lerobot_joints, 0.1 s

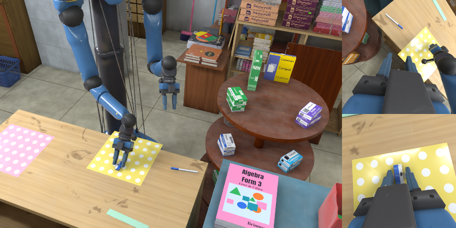R joints -18 12 74 -36 -70 71, 579 -185 21, 43 -44 -79, -71 -71 0, 36. L joints -8 3 127 7 -98 4, 508 126 234, 50 -20 -84, -16 -98 13, 39. Torso joints 743. Camera 1607 -417 1225, -68 34 -65, 43 90 3
{"right_j1.pos": -17.7, "right_j2.pos": 11.6, "right_j3.pos": 73.9, "right_j4.pos": -35.8, "right_j5.pos": -70.0, "right_j6.pos": 70.5, "right_grip.pos": 39, "left_j1.pos": -8.2, "left_j2.pos": 2.7, "left_j3.pos": 127.4, "left_j4.pos": 7.2, "left_j5.pos": -98.4, "left_j6.pos": 4.1, "left_grip.pos": 42, "t1.pos": 742.7}

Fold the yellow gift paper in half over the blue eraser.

{"right_j1.pos": -18.6, "right_j2.pos": 10.4, "right_j3.pos": 80.3, "right_j4.pos": -35.1, "right_j5.pos": -74.7, "right_j6.pos": 64.6, "right_grip.pos": 38, "left_j1.pos": -8.2, "left_j2.pos": 2.7, "left_j3.pos": 127.5, "left_j4.pos": 7.2, "left_j5.pos": -98.4, "left_j6.pos": 4.1, "left_grip.pos": 42, "t1.pos": 742.7}
